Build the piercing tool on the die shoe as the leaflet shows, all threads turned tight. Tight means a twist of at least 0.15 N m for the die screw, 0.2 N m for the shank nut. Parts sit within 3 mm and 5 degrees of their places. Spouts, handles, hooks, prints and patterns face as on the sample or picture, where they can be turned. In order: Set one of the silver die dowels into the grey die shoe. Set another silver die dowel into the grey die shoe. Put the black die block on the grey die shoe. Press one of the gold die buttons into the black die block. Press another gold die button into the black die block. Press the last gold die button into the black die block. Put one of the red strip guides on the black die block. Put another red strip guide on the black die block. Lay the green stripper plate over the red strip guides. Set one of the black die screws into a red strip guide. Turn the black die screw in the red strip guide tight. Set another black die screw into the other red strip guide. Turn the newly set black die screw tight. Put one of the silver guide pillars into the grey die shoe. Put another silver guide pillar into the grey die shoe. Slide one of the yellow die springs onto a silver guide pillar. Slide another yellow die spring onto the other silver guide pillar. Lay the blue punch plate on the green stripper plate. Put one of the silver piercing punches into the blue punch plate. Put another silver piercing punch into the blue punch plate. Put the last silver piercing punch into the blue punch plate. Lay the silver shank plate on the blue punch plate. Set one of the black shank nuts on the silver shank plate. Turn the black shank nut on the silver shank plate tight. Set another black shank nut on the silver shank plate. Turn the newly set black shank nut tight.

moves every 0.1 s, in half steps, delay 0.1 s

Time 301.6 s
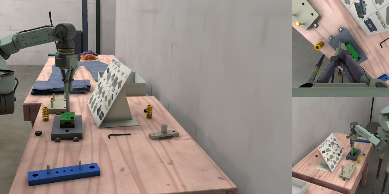C514 R415582599501600500588499452000e330547618

R499538502
R499540502
R499540502
R499536502
hold
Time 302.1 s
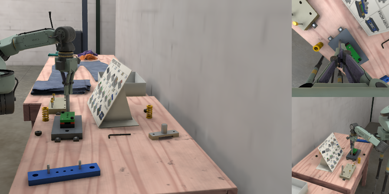C514 R415585599501600500588499452000e329548618

hold
R499526502
R499514502500500503522
R499494502e501490496
R499474504500500503500e503480492
R496466517e500484493
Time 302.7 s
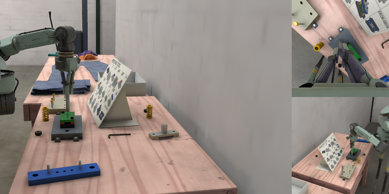C514 R414584599501600500588499452014e329548618

R491470533500498500500e493496495
R485484556500496500500e484510498
R481492575500496500500e481516499
R476496589500496500500e480522500
R475496597500494500500e480502490
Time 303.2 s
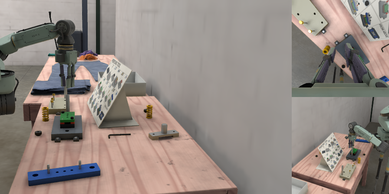C514 R411578612500600499589500454028e327548617

R472496601502494501500e478486482
R473496603502494501500e486488488
R474496602503494500500e496502499
R474496602503492500500e504508505
R472498601502492501500e509508509
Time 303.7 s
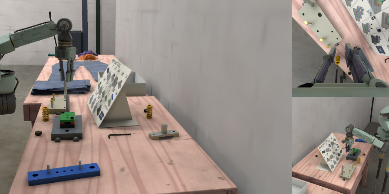C514 R404577638500600499591500460028e323548615

R472498601502494501500e515506510
R475500600503494500500e519502511
R475500605503494500500e522506513
R474500602503494500500e528504515
R477502594502494501500e534500514
